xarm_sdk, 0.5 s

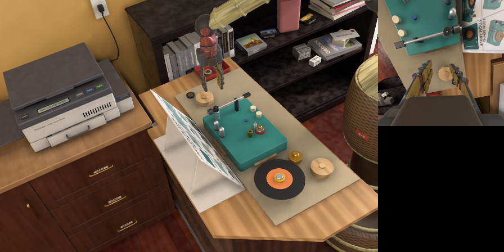R 580 -478 163, 0 0 -100, 94 -34 0, 50. Camera 1277 581 1207, -33 -63 -71, -81 57 -13
arm.set_servo_cartesian([579.9, -477.8, 163.4, 180.0, -0.1, 70.3])
arm.set_gripper_position(324)

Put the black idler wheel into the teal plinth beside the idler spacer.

arm.set_servo_cartesian([594.9, -599.7, 126.4, 179.5, 0.0, 81.4])
